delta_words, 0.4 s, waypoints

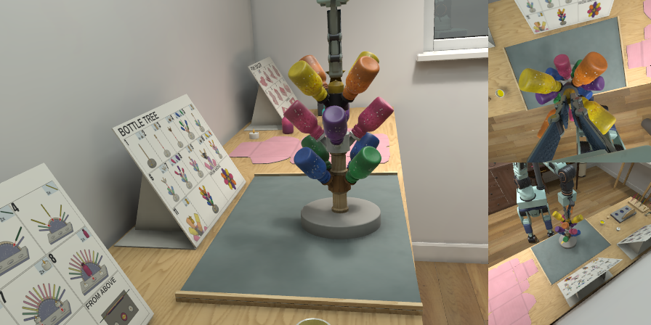R 174 111 1008, 0 100 0, 21 0 98, 7. Base. Camera 458, -2 28 96, 100 8 0

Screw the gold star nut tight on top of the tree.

R down 4 cw 1 open 27 B500500500
